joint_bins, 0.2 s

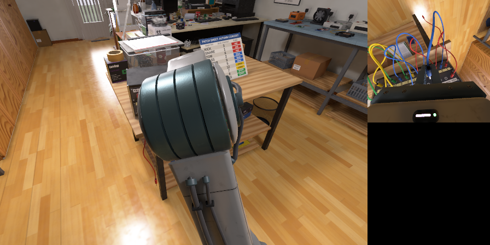R joints -55 20 -68 108 56 48 -43, 597 54 902, 49 28 -82, -10 96 27, 13. Torso joints 293. Base. Head -11 39. Camera 7 134 1316, 76 -15 -63, -19 -98 0

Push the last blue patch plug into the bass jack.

144 160 137 96 134 125 135 0 128 128 128 128 128 128
